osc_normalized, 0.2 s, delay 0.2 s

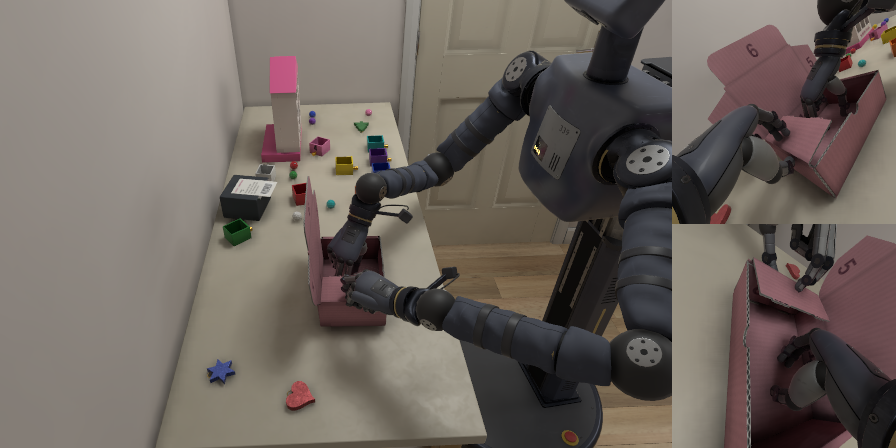R 546 -10 17, 5 -3 -100, 64 77 1, 35, tips 13 19 124, 23 70 124, 6 68 124, -10 42 56, -22 42 51. L 548 126 80, 26 -41 -87, -62 62 -48, 32, tips 12 -27 123, 23 -74 125, 6 -73 123, -10 -41 62, -21 -39 56. Base. Camera 699 831 849, -11 -78 -62, -99 16 -2

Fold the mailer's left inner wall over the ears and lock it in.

[0.000, 0.000, 0.000, 0.000, 0.000, 0.000, 0.58, 0.000, 0.000, 0.000, 0.000, 0.000, 0.000, 0.000, 0.000, 0.000, 0.000, 0.000, 0.000, 0.000, 0.000, 0.000, -0.012, -0.009, -0.019, 0.038, -0.006, -0.219, -0.12, -0.002, 0.075, 0.005, 0.004, -0.030, 0.001, 0.000, -0.025, 0.005, 0.000, 0.000, 0.011, -0.001, 0.002, 0.006, 0.000, 0.000, 0.000]
